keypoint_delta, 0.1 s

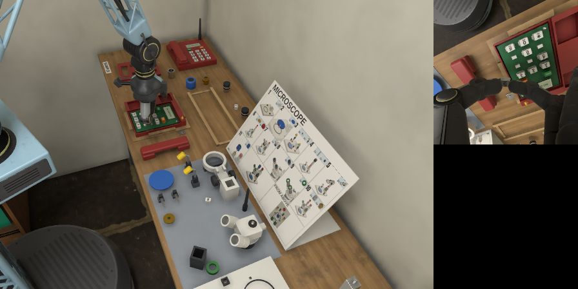R -188 838 925, 0 100 4, 7 -4 100, 9, tips 0 -18 159, 30 116 164, 0 14 161, -30 111 168. Base. Camera 933, 4 72 69, 100 -5 0

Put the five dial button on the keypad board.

R488515538505500512491500493t500503499i500500499m500496498r500500500 B500500500
